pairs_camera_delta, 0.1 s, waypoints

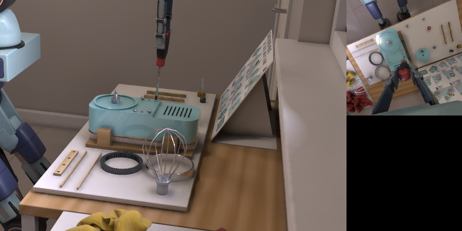R -28 -206 1510, -8 93 36, 26 -33 91, 31. Base. Camera 1366, 6 -93 -35

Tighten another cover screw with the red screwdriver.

position x=-1 y=+4 z=+0 rotation rx=-0.8 ry=+6.9 rz=+2.7 grip=-9 | base forward=+0 left=+0 turn_left=+0.0
